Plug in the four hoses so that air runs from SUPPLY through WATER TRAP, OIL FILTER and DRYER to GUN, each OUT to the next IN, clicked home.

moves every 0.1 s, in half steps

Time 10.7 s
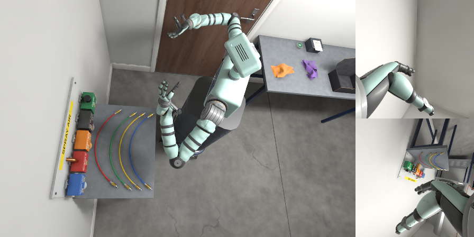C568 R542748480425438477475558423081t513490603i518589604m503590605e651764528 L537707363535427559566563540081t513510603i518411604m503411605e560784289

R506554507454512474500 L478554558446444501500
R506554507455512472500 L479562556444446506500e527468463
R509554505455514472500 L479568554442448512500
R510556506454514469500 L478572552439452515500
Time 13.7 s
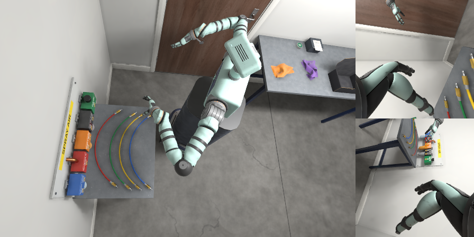C568 R562802496450579535433490426081t513490603i518589604m503590605e665763525 L511803371440579510497510401081t513510603i518411604m503410605e562756277

hold
hold
B501504503
B503513508
B506523514
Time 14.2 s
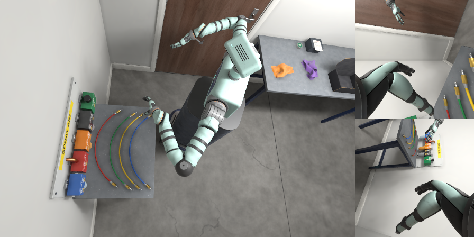C568 R560803494449579534434490426081t513490603i518589604m503590605e663763523 L511802369440579509498510401081t513510603i518411604m503410605e562756274

B508532520
B510541525
B512549530
L500498496500500500500 B513555534
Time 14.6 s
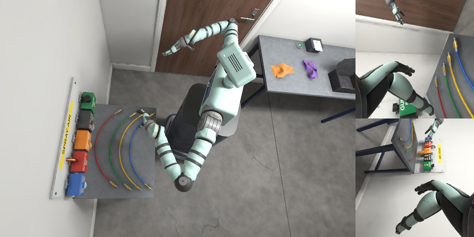C568 R542802474447579531440490421081t513490603i518589604m503590605e643763511 L502802345439579505505510401081t513510603i518411604m503410605e561755255

B514560537
B515563539
B515565540
B514565540
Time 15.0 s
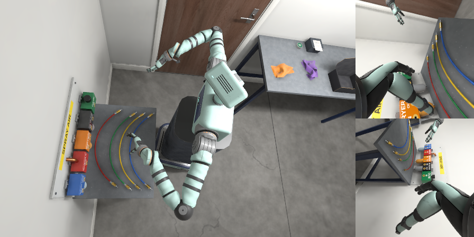C568 R518803440444579524449490414081t513490603i518589604m503590605e614763489 L493802307439579498517510402081t513510603i518411604m503410605e562756225

B514564539
B514561538
B514557535
B512551531
